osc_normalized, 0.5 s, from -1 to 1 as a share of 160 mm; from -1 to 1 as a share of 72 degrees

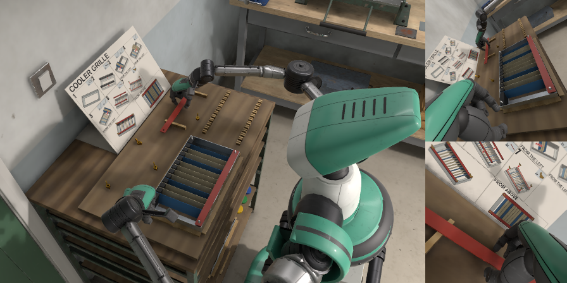R 675 -304 42, 3 -1 -100, 100 2 3, 17, tips 15 24 124, 15 69 125, 7 43 73, -10 40 66, -22 39 60. L 471 257 200, 0 -6 -100, -33 94 -6, 12, tips 15 -28 124, 15 -66 126, 7 -44 74, -10 -40 66, -21 -39 60. Base. Camera 121 662 1080, 26 -60 -75, -91 -40 1

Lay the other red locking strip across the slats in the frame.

[-0.001, -0.004, -0.004, 0.000, 0.000, 0.000, 0.83, 0.000, 0.042, -0.003, 0.001, -0.040, 0.001, 0.000, 0.000, 0.000, 0.000, 0.000, 0.000, 0.000, 0.000, 0.000, 0.000, 0.000, 0.000, 0.000, 0.000, 0.000, 0.74, 0.000, 0.000, 0.000, 0.000, 0.000, 0.000, 0.000, 0.000, 0.000, 0.000, 0.000, 0.000, 0.000, 0.000, 0.000, 0.000, 0.000, 0.000]
